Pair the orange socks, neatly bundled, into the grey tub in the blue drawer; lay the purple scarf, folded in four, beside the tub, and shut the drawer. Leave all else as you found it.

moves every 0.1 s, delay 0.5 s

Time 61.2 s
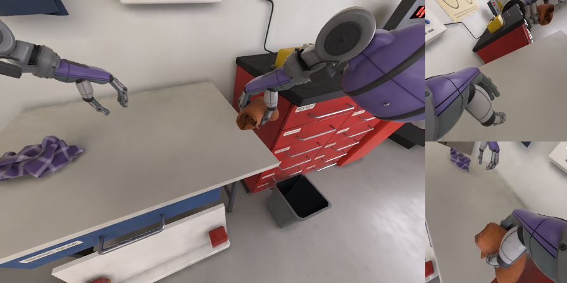C546 R528561330500600500418500557033t515521625i521568626m504570625r487564622e603541276 L427559339506600507430509429035t515479624i521428625m504428625r487427621e383541257 E500546

Rt500503500m500499500r500498500
B499500501
Ri500498500 B497500501
Rm500499500r500498500 B496500502
B495500502
Rt500503499i500498499m500498499 B494500503
Rr500498499 B493500503
Rm500499500 B492500503
B491500504
B490500504
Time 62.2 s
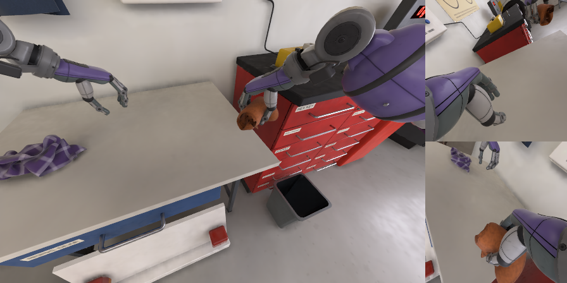C546 R528561330500600500418500557030t515522625i521566626m504568625r487562622e603541276 L427559339506600507430509429035t515479624i521428625m504428625r487427621e383541257 E500546

B490500504
B490500504
B489500505
B489500505
B489500505
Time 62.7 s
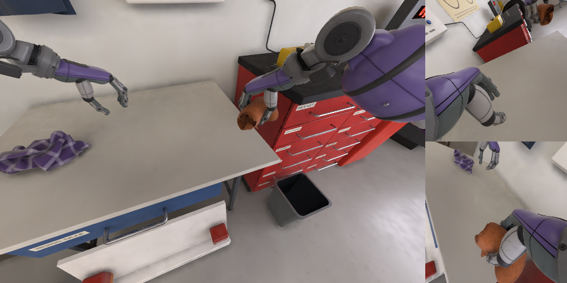C546 R528561330500600500418500557028t516523624i521565625m504566625r487561622e603541276 L427559339506600507430509429035t515479624i521428625m504428625r487427621e383541257 E500546

B489500505
B489500505
B490500505
B490500504
B491500504
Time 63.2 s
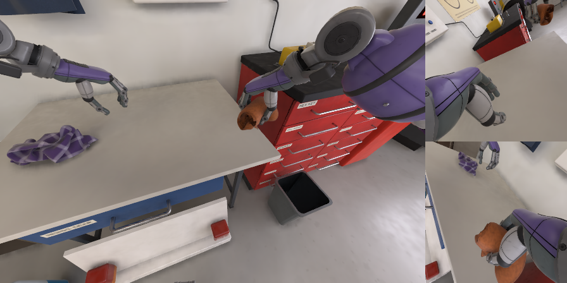C546 R528561330500600500418500557028t516523624i521565625m504566625r487561622e603541276 L427559339506600507430509429035t515479624i521428625m504428625r487427621e383541257 E500546

B492500504
B493500504
B494500503
B495500502
B496500501
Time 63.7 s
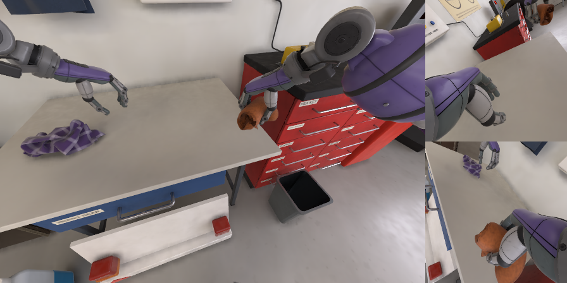C546 R528561330500600500418500557028t516523624i521565625m504566625r487561622e603541276 L427559339506600507430509429035t515479624i521428625m504428625r487427621e383541257 E500546

B497500501
B498500501
hold
B499500500
B498500501
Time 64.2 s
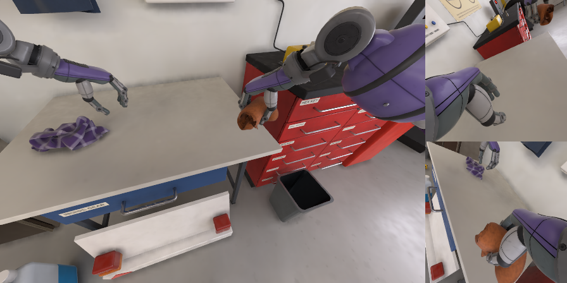C546 R528561330500600500418500557028t516523624i521565625m504566625r487561622e603541276 L427559339506600507430509429035t515479624i521428625m504428625r487427621e383541257 E500546

B496500501
B495500502
B494500502
B494500503
B492500504
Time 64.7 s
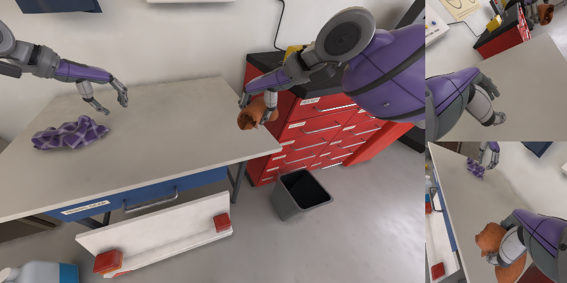C546 R528561330500600500418500557028t516523624i521565625m504566625r487561622e603541276 L427559339506600507430509429035t515479624i521428625m504428625r487427621e383541257 E500546

B491500504
B491500504
B490500504
B490500505
B489500505
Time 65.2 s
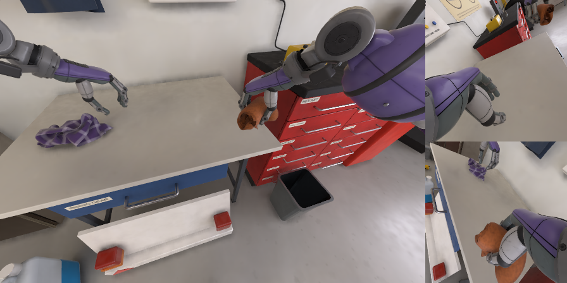C546 R528561330500600500418500557028t516523624i521565625m504566625r487561622e603541276 L427559339506600507430509429035t515479624i521428625m504428625r487427621e383541257 E500546

B489500505
B489500505
B489500505
B489500505
B490500504
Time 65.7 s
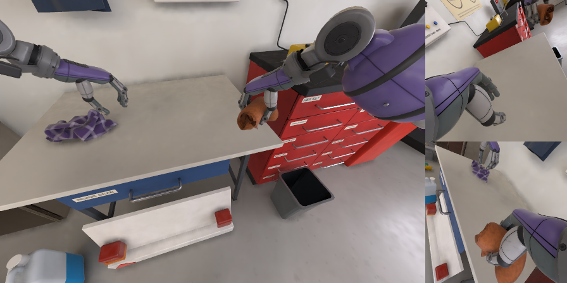C546 R528561330500600500418500557028t516523624i521565625m504566625r487561622e603541275 L427559339506600507430509429035t515479624i521428625m504428625r487427621e383541256 E500546

B490499504
B491499504
B492500504
B492500503
B493500503
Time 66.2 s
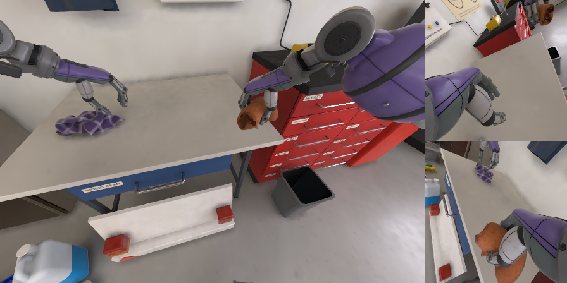C546 R528561330500600500418500557028t516523624i521565625m504566625r487561622e603541276 L427559339506600507430509429035t515479624i521428625m504428625r487427621e383541257 E500546

B494500502
B496500502
B497500501
hold
hold
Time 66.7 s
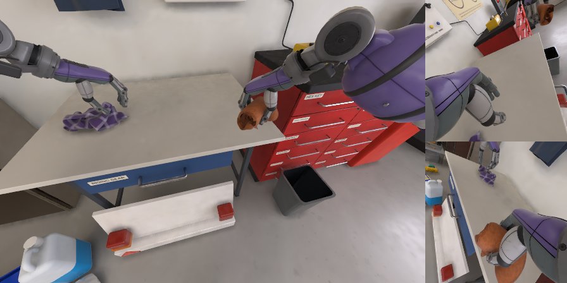C546 R528561330500600500418500557028t516523624i521565625m504566625r487561622e603541275 L427559339506600507430509429035t515479624i521428625m504428625r487427621e384541256 E500546

B499500501
B498500501
B497500502
B495500502
B494500503
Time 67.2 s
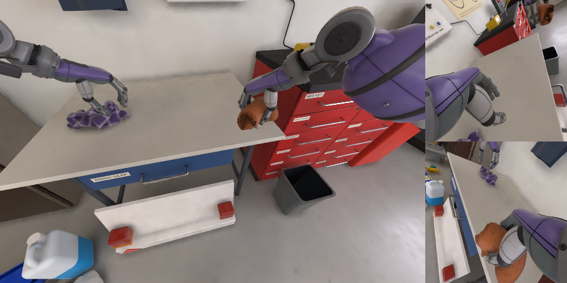C546 R528561330500600500418500557028t516523624i521565625m504566625r487561622e603541276 L427559339506600507430509429035t515479624i521428625m504428625r487427621e383541257 E500546

B493500503
B493500503
B492500503
B491500504
B490500505
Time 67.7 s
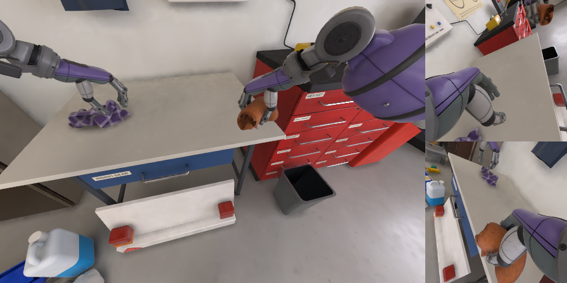C546 R528561330500600500418500557028t516523624i521565625m504566625r487561622e603541276 L427559339506600507430509429035t515479624i521428625m504428625r487427621e383541257 E500546

B489500505
B489500505
B489500505
B489500505
B489500504
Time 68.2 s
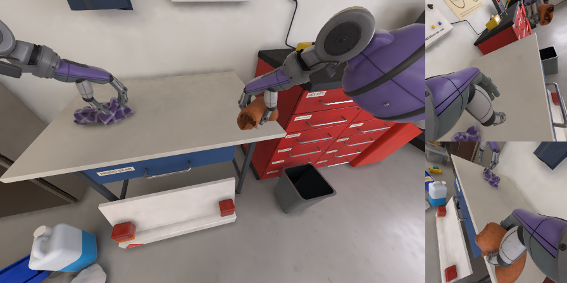C546 R528561330500600500418500557028t516523624i521565625m504566625r487561622e603541276 L427559339506600507430509429035t515479624i521428625m504428625r487427621e383541257 E500546

B489500504
B489500505
B490500505
B491500504
B492500504
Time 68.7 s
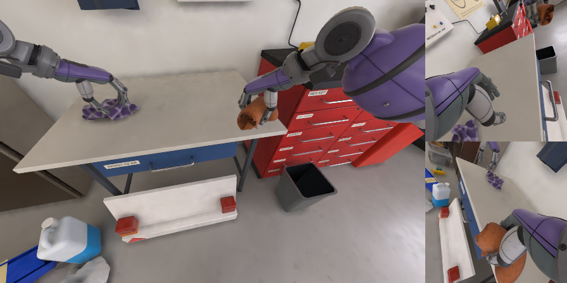C546 R528561330500600500418500557028t516523624i521565625m504566625r487561622e603541276 L427559339506600507430509429035t515479624i521428625m504428625r487427621e383541257 E500546

R500500500 B492500503
B493500503
B494500502
B495500502
B497500502
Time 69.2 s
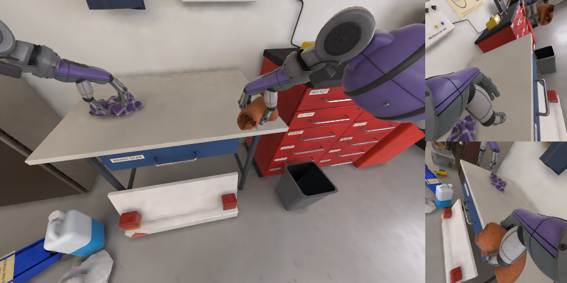C546 R528561330500600500418500557028t516523624i521565625m504566625r487561622e603541276 L427559339506600507430509429035t515479624i521428625m504428625r487427621e383541256 E500546

B498500501
hold
hold
B499500501
B497500502
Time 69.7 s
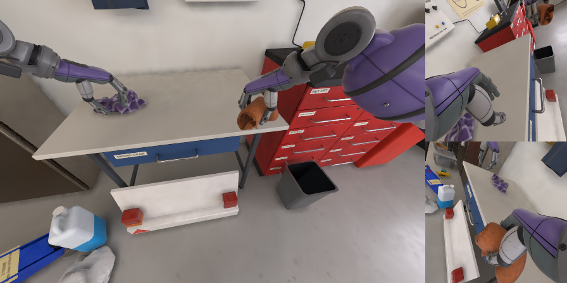C546 R528561330500600500418500557028t516523624i521565625m504566625r487561622e603541276 L427559339506600507430509429035t515479624i521428625m504428625r487427621e383541257 E500546

B495500502
B494500502
B494500503
B493500504
B492500504
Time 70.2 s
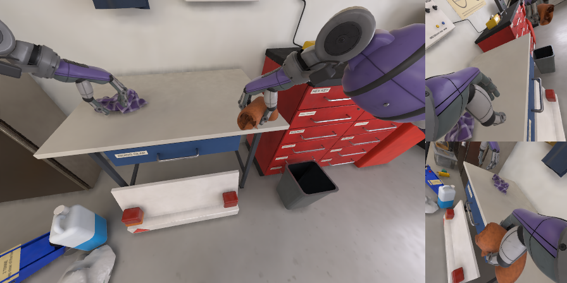C546 R528561330500600500418500557028t516523624i521565625m504566625r487561622e603541276 L427559339506600507430509429035t515479624i521428625m504428625r487427621e383541257 E500546

B490500504
B490500504
B490500504
B490500504
B489500505
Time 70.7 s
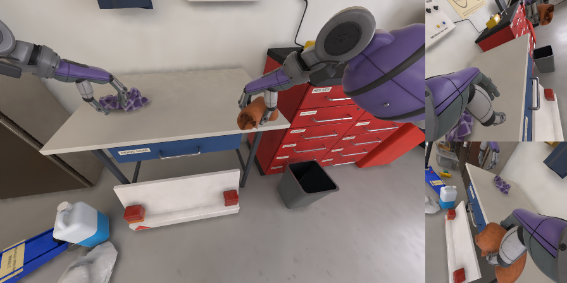C546 R528561330500600500418500557028t516523624i521565625m504566625r487561622e603541276 L427559339506600507430509429035t515479624i521428625m504428625r487427621e383541257 E500546

B489500505
B489500505
B489500505
B489500505
B489500505
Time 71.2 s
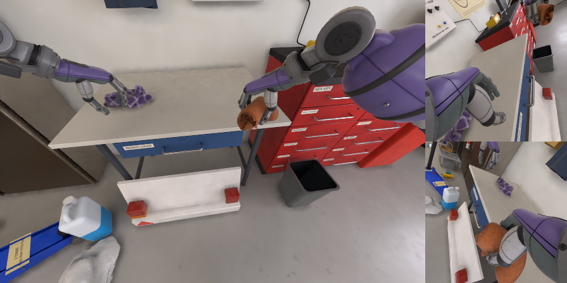C546 R528561330500600500418500557028t516523624i521565625m504566625r487561622e603541276 L427559339506600507430509429035t515479624i521428625m504428625r487427621e383541257 E500546

B490500504
B491500504
B492500503
B493500503
B494500503
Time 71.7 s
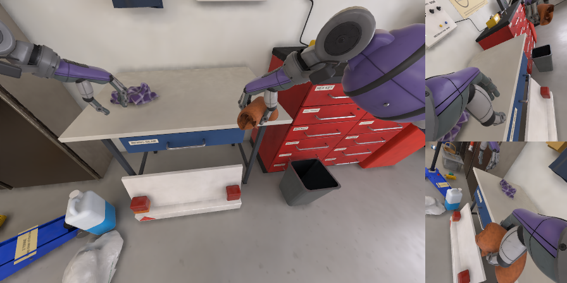C546 R528561330500600500418500557028t516523624i521565625m504566625r487561622e603541276 L427559339506600507430509429035t515479624i521428625m504428625r487427621e383541258 E500546

B495500502
B496500502
hold
hold
B499500500
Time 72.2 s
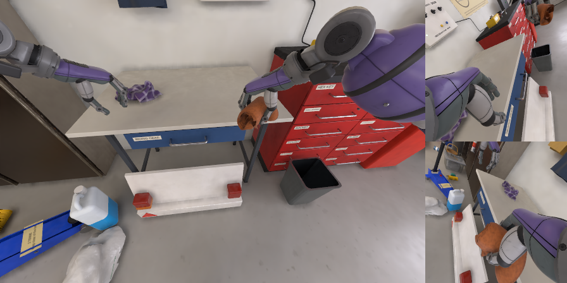C546 R528561330500600500418500557028t516523624i521565625m504566625r487561622e603541276 L427559339506600507430509429035t515479624i521428625m504428625r487427621e383541257 E500546

hold
B498500501
B497500501
B495500502
B494500502
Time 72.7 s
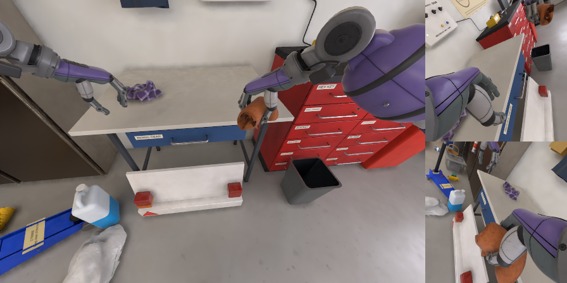C546 R528561330500600500418500557028t516523624i521565625m504566625r487561622e603541276 L427559339506600507430509429035t515479624i521428625m504428625r487427621e383541257 E500546

B494500503
B493500503
B492500504
B492500504
B491500504
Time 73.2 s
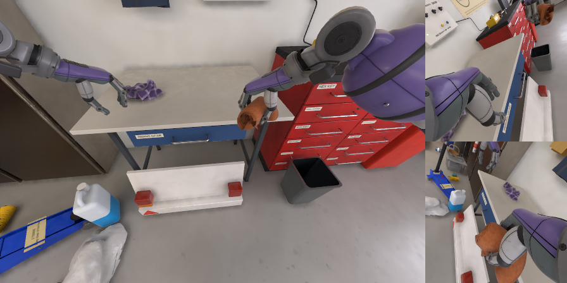C546 R528561330500600500418500557028t516523624i521565625m504566625r487561622e603541276 L427559339506600507430509429035t515479624i521428625m504428625r487427621e383541257 E500546

B490500504
B489500505
B489500505
B489500505
B489500504
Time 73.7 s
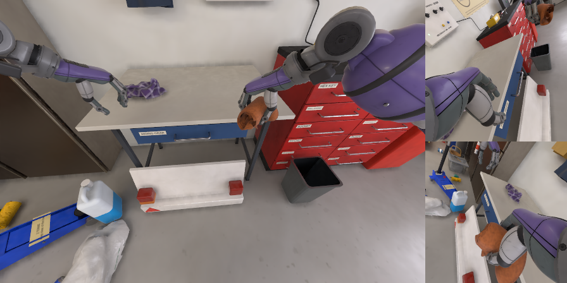C546 R528561330500600500418500557028t516523624i521565625m504566625r487561622e603541276 L427559339506600507430509429035t515479624i521428625m504428625r487427621e383541257 E500546

B489500505
B489500505
B489500505
B489500505
B489500505
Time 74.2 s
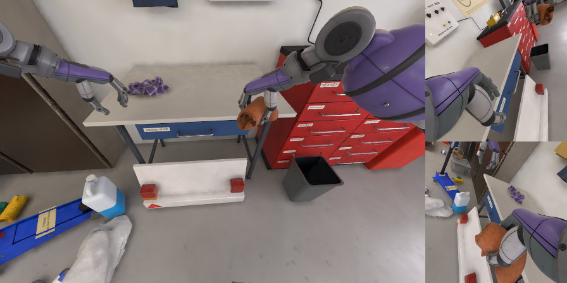C546 R528561330500600500418500557028t516523624i521565625m504566625r487561622e603541276 L427559339506600507430509429035t515479624i521428625m504428625r487427621e384541258 E500546

B490500504
B491500504
B491500504
B492500504
B492500503
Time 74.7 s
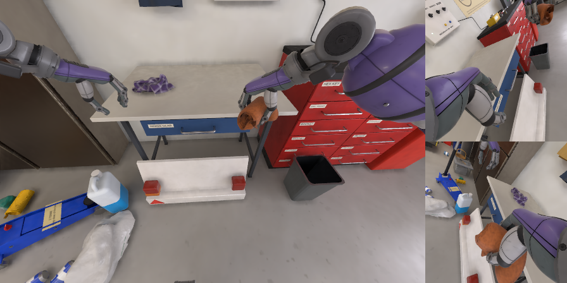C546 R528561330500600500418500557028t516523624i521565625m504566625r487561622e603541276 L427559339506600507430509429035t515479624i521428625m504428625r487427621e383541257 E500546

B493500503
B494500503
B496500502
B497500501
B497500501
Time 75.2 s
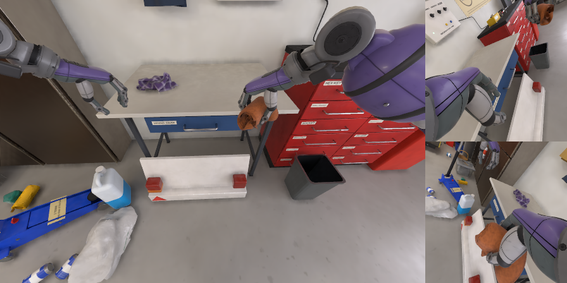C546 R528561330500600500418500557028t516523624i521565625m504566625r487561622e603541276 L427559339506600507430509429035t515479624i521428625m504428625r487427621e383541257 E500546

hold
hold
B499500501
B497500502
B494500502
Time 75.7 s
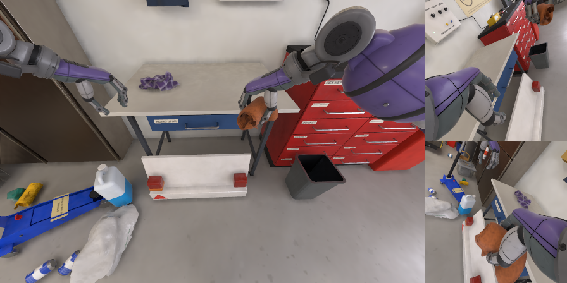C546 R528561330500600500418500557028t516523624i521565625m504566625r487561622e603541276 L427559339506600507430509429035t515479624i521428625m504428625r487427621e383541257 E500546

B492500503
B491500504
B490499504
B490500504
B490500504
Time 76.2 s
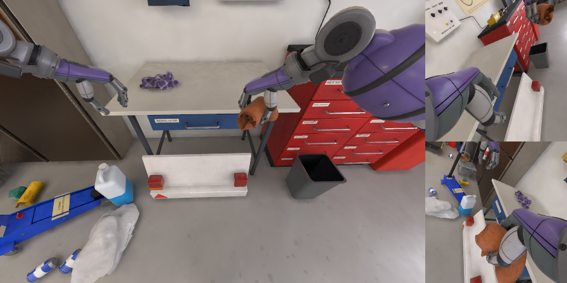C546 R528561330500600500418500557028t516523624i521565625m504566625r487561622e603541276 L427559339506600507430509429035t515479624i521428625m504428625r487427621e383541257 E500546

B490500505
B491500504
B493500503
B494500502
B496500502
